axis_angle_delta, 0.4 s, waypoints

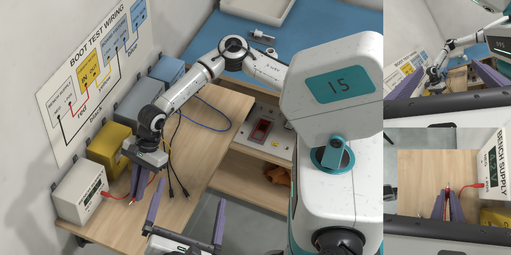R 571 -73 57, 18 35 -92, 88 -47 -1, 12. L 378 145 402, -5 -100 -7, -95 7 -32, 128. Camera 279 835 1427, 9 -65 -75, -99 -12 -1

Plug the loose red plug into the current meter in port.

right position: 0.6 -2.9 1.4; rotation: 0.00 0.00 -1.00 25.2; gripper: 0.0
left position: 0.0 0.0 0.0; rotation: 0.46 0.19 0.87 0.1
